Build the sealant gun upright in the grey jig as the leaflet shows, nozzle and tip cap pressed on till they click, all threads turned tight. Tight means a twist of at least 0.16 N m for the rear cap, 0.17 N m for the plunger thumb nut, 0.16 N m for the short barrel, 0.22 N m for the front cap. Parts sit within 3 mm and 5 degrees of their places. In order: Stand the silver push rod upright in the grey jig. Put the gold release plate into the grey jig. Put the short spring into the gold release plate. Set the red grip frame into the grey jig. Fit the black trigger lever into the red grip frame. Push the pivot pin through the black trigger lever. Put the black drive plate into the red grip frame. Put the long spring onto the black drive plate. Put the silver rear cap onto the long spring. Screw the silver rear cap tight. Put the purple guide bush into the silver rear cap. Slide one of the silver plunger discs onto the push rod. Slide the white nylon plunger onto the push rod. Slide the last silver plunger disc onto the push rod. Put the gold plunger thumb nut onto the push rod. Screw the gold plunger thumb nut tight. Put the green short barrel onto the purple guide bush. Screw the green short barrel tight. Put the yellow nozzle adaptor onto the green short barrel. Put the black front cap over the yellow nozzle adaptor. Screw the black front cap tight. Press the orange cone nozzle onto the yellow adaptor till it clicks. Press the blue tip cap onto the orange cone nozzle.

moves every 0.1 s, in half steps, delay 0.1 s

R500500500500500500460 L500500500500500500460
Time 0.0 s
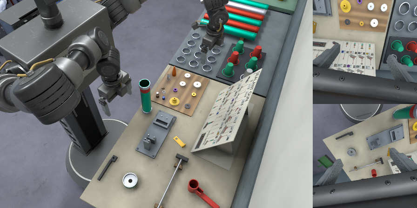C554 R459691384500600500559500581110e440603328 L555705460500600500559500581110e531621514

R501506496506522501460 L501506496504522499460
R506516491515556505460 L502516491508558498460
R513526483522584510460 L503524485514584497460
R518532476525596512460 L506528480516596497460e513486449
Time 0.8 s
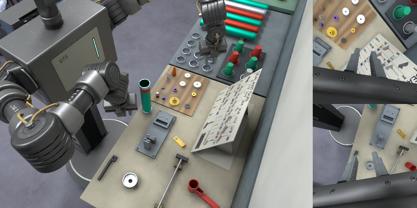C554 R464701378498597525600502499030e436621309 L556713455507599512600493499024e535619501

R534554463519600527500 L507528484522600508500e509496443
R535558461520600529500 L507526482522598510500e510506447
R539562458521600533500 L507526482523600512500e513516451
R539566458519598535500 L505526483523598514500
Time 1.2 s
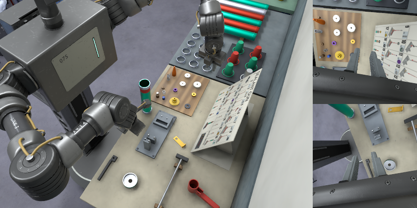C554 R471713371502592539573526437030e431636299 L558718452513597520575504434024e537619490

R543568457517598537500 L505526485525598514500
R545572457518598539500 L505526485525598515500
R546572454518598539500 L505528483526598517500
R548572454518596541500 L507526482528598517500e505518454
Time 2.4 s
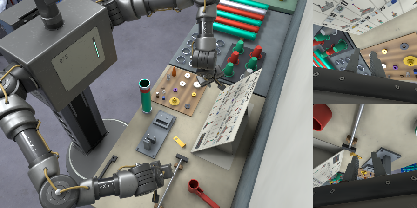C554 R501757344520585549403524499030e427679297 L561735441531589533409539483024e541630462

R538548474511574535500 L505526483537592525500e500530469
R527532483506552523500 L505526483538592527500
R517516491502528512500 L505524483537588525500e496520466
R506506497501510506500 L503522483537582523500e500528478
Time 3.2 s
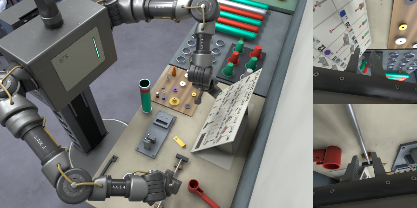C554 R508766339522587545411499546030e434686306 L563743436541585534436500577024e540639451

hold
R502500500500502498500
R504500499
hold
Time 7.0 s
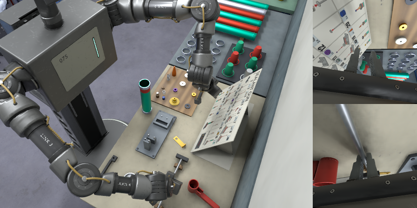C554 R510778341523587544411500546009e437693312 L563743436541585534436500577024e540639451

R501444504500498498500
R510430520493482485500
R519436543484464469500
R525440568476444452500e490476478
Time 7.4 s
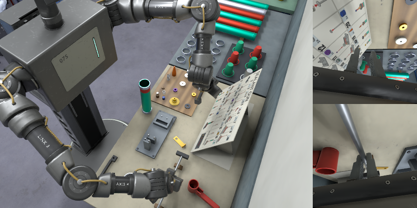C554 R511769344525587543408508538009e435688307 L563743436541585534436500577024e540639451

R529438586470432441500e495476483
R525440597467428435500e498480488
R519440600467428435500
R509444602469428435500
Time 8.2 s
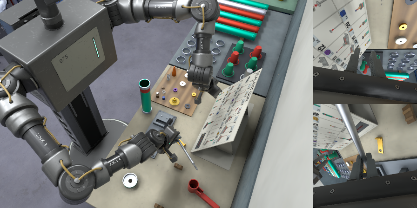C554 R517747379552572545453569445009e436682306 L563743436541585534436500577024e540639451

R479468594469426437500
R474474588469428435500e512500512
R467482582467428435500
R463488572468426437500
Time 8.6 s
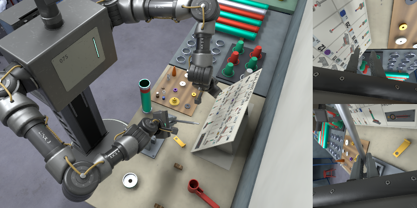C554 R513741398555559559519560422009e439683308 L563743436541585534436500577024e540639451

R458496567468428439500
R461504550471436444500
R462508538476446452500
R472508522483460467500
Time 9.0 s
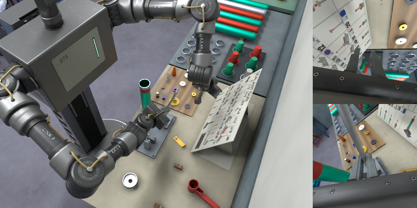C554 R505740412547552572574522436009e442682311 L563743436541585534436500577024e540639451

R480508514490474478500
R489504506493486487500
R493502503495492493500
R494500503497496496500
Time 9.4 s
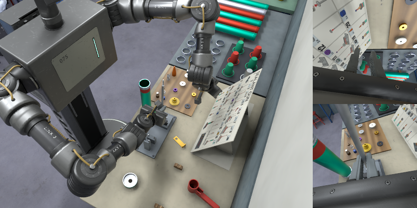C554 R500742415541550576588502452009e443682312 L563743436541585534436500577024e540639451

hold
hold
hold
R507502507491500508500
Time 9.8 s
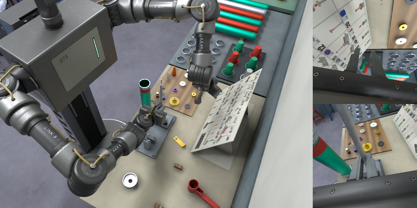C554 R500742416540550577589500454009e443681312 L563743436541585534436500577024e540639451

R515506513485500515500
R518506517483498518500
R513508514486500513500
R505506507491500508500
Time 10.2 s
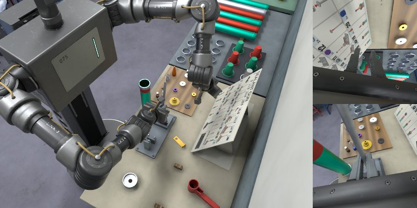C554 R503743418534561572589504454009e450675319 L563743436541585534436500577024e540639451

R500508502495500505500
R500508500
R502510502
R505508503
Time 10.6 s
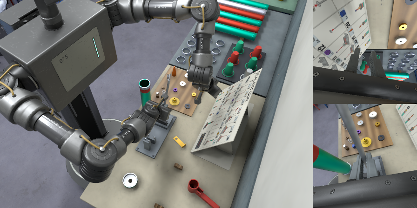C554 R503745419532564570589505454009e452674321 L563743436541585534436500577024e540639451

R506504501
R499500494507500493500
R489500488511500486500e472526471
R482504481517500481500e456544460
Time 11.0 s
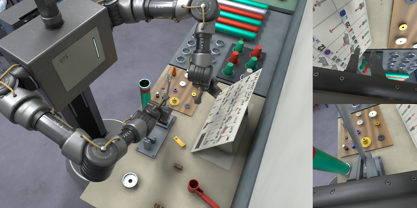C554 R504746419533563571589505454009e451676321 L563743436541585534436500577024e540639451

R482504479519500480500e452546460
R487504484
R495502493505500495500
hold
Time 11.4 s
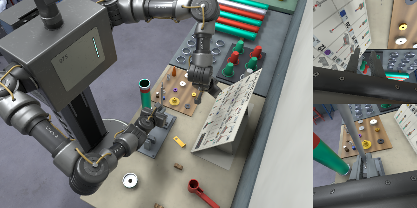C554 R500747415540550577589500454009e443684314 L563743436541585534436500577024e540639451

hold
hold
R500508500
R498518500500500500517
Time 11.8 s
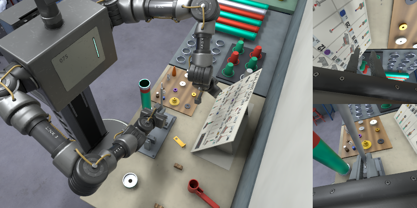C554 R500747415540550577589500454009e443684314 L563743436541585534436500577024e540639451

R498518500
hold
hold
hold
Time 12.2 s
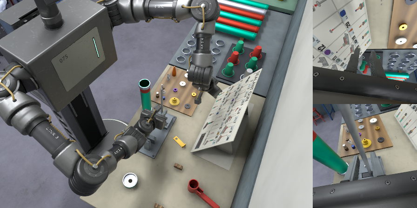C554 R500750415540550577589500454026e442686314 L563743436541585534436500577024e540639451

hold
hold
hold
hold
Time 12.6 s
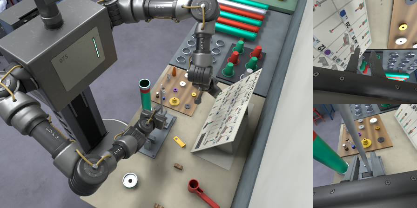C554 R500750415540550577589500454026e442686314 L563743436541585534436500577024e540639451

hold
hold
hold
hold
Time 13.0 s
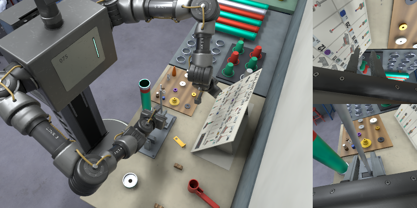C554 R500750415540550577589500454026e442686314 L563743436541585534436500577024e540639451

hold
hold
hold
hold
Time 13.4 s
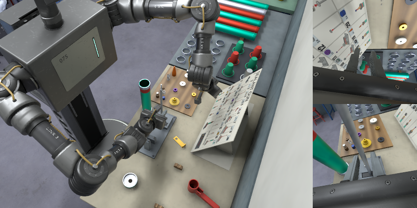C554 R500750415540550577589500454026e442686314 L563743436541585534436500577024e540639451

hold
hold
R488484478 L484514479
R475472456500500500505 L465528454
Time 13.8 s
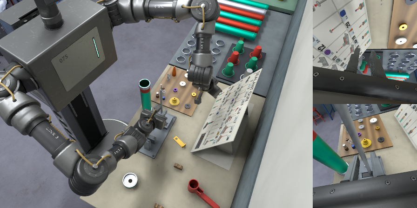C554 R500750415540550577589500454026e442686314 L563743436541585534436500577024e540639451

R462480448498500500500 L443534425
R446502453496500503500 L429530408
R425518449494500503500 L423528399
R405524439493500503500e434490443 L423528399
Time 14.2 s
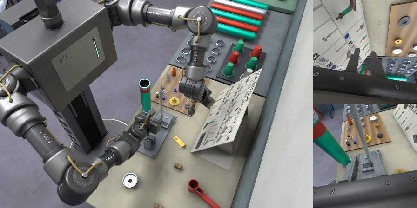C554 R493747406540551576589500454031e436682306 L553749422541585534436500577024e536645437

R394526427493500503500e421488440 L423530399
R393524419493498505500e409486438 L422532399
R396522416493498505500e393494439 L424538401
R398522416494498503500e378504446 L429544404
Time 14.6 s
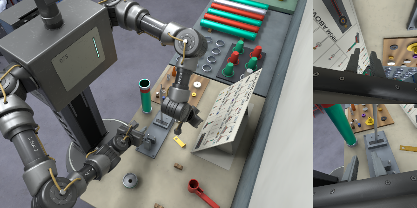C554 R473752392538556573589500454031e420681293 L538755402541585534436500577024e524653417

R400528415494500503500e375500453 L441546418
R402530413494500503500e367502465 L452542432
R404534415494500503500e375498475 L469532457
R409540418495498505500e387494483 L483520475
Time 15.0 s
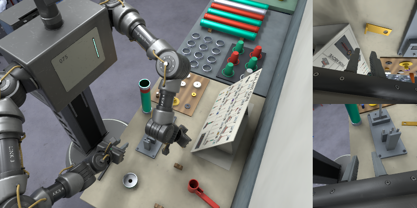C554 R453757374537560571589500454031e394681283 L526764384541585534436500577024e508664403

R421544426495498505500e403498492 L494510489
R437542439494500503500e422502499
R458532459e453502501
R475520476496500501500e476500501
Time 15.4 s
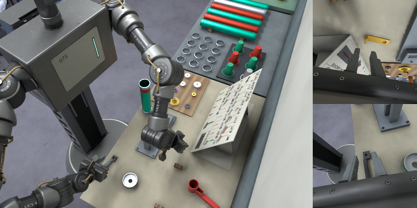C554 R436765359535563569589500455031e374680281 L524767381541585534436500577024e504667400

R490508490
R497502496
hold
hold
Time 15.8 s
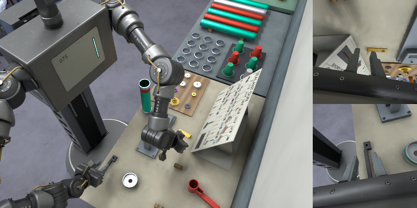C554 R433768355535564568589500455031e370680281 L524767381541585534436500577024e504667400

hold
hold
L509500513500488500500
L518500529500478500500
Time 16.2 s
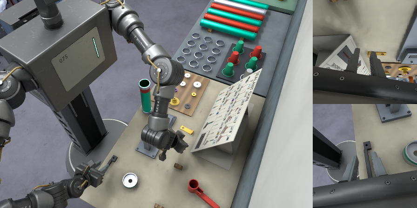C554 R433768355535564568589500455031e370680281 L524767381541585534436500577024e505667401

L536500552500472500500
L548500568500474500500
L547500566500478500500
L539500556500480500500
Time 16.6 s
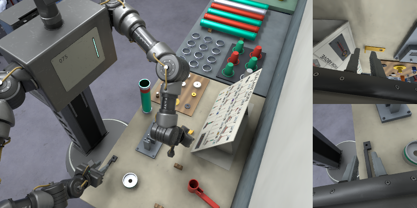C554 R433768355535564568589500455031e370680281 L530767390535585540424500565024e511667406

L525500536500484500500
L514500522500486500500
L506500511
hold
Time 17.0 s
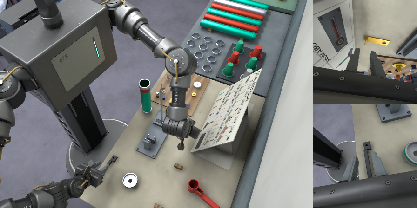C554 R433768355535564568589500454031e370680281 L536767399529585544416500555024e518667412

hold
hold
L505526507
L511552514
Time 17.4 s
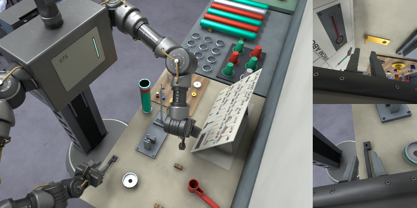C554 R433768355535564568589500454031e370680281 L536767399529585544416500554024e518667412

L512564518
L509552513
L505530507
L500510502500500500500
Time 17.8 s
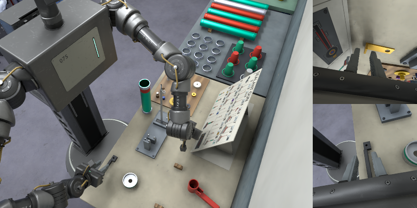C554 R433768355535564568589500454031e370680281 L538779402529585545416500554024e516677413

hold
L498500500500500500475
L500500500
hold
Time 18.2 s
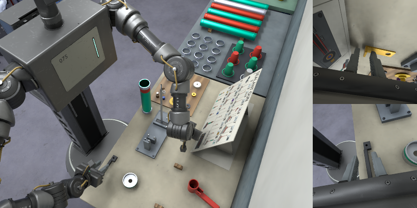C554 R433768355535564568589500454031e370680281 L538779402529585545416500554021e516677413

hold
hold
hold
L500472500500498500500
L498440502498494500500
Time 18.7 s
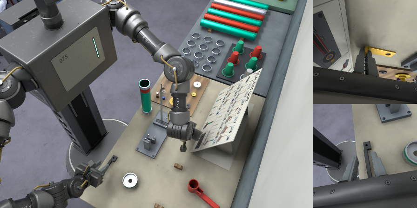C554 R433768355535564568589500455031e370680281 L538779402529585545416500554004e517676413

L494406503492480502500e536406518
L487388509488466502500e536380519
L484374511488458502500e534372530
L478372514488454502500e528374539
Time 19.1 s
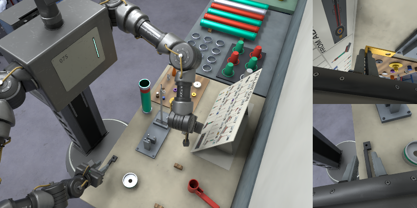C554 R433768355535564568589500455031e370680281 L537763403523587543410502544004e522660416

L477370517488450502500e521378545
L473372519491448504500e514382550
L469374520491446504500e512390561
L464374523491442506500e509396569
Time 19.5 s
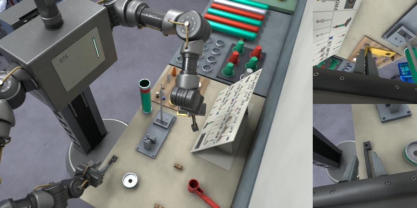C554 R433768355535564568589500455031e370680281 L532737406508591541401504512004e527636425

L459376528493440507500e509406580
L455378533496436509500e502408585
L446386539498430511500e504424593
L437392545502424512500
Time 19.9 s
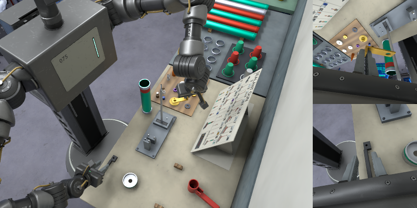C554 R433768355535564568589500455031e370680281 L525712411489593535404500471004e528616441

L430410550509422515500e514462603
L431432552513424516500e515480599
L441462544517438513500e517500578
L455486533516454511500
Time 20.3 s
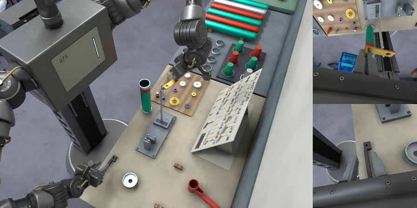C554 R433768356535564568589500455031e370680281 L510693421463589526436496424004e531607465

L469500520512470508500
L482504512507480507500
L489502508505488503500
L493502505504494501500
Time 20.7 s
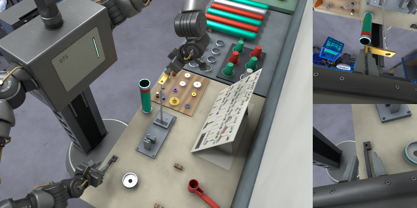C554 R433768355535564568589500454031e370680281 L504693425454586524451499413004e534610470

hold
L498500500
hold
hold
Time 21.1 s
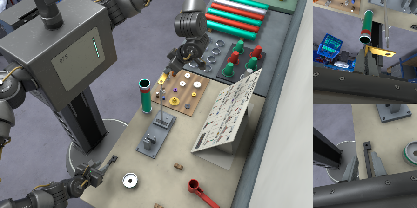C554 R433768355535564568589500454031e370680281 L503693426453585525454500411004e534611470

L500510500
L498524498498498502500
L498546498
L500560500
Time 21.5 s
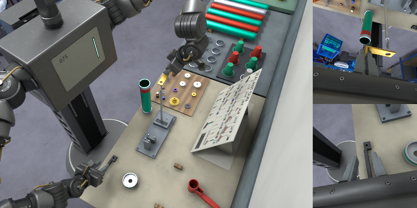C554 R433768355535564568589500455031e370680281 L503695426453585524454500411004e535613470

L502556502
L500538500
L500518500
L498506500
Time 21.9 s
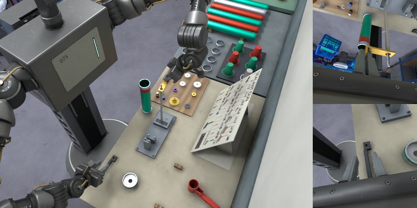C554 R433768355535564568589500454031e370680281 L503706426452584524455499411004e538620468

hold
hold
hold
L500532500
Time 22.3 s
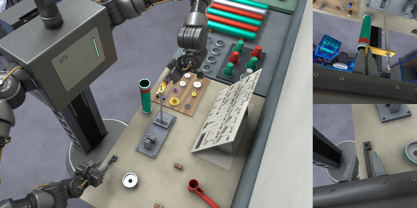C554 R433768355535564568589500454031e370680281 L503706426452584524455499411004e538621468

L500568500e510538480
L500596500
L502604500
L500610500
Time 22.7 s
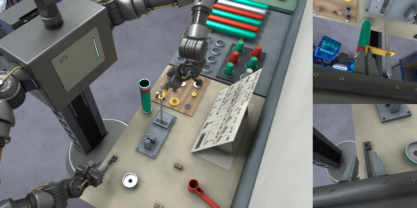C554 R433768355535564568589500454031e370680281 L503720426452584524454499411004e540627465

L500608500500500498500
L500608500
L500608500e506588480
L500610500e504590481
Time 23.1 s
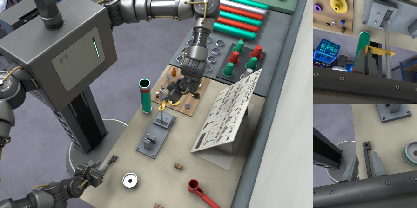C554 R433768355535564568589500454031e370680281 L503743426452584524454500411004e543643459

L498608500
L500598500
L500586500e492576491
L500564500e493564497
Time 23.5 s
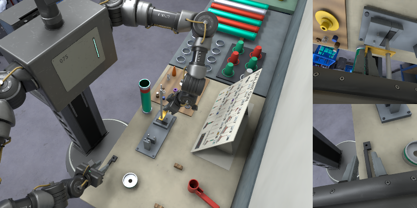C554 R433768355535564568589500454031e370680281 L503764426452584524454500411004e543661455

L498542500500500500510
L500520500500500500508
L500506500
hold
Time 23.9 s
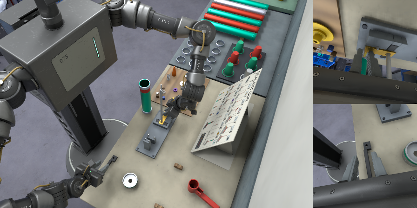C554 R433768355535564568589500455031e370680281 L503772426452584525454500411012e541670454

hold
L500500500
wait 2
L511478494
L520460490496502501500
